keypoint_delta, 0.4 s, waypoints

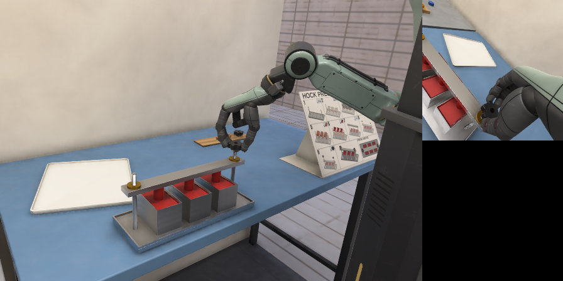R 83 279 783, -3 100 0, -85 -3 53, 31, tips 19 31 148, 31 81 149, 8 81 149, -13 52 67. Base. Camera 448, 2 33 94, 100 -6 0

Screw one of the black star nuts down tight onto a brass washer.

R501514500487500507513500492t502523493i498488497m500489496r500500500 B500500500
